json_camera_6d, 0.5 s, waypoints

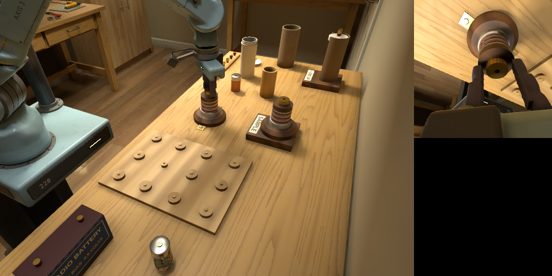R 1 -151 775, 3 77 64, 37 58 -72, 37. Camera 473, -2 -78 -63
{"arm": {"position": [0.001, -0.151, 0.775], "rotation": [0.927, -0.258, 0.272, 0.374, 0.583, -0.722], "gripper": 0.037}}

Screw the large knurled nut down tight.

{"arm": {"position": [-0.010, -0.142, 0.764], "rotation": [0.104, -0.631, 0.769, 0.994, 0.048, -0.095], "gripper": 0.037}}
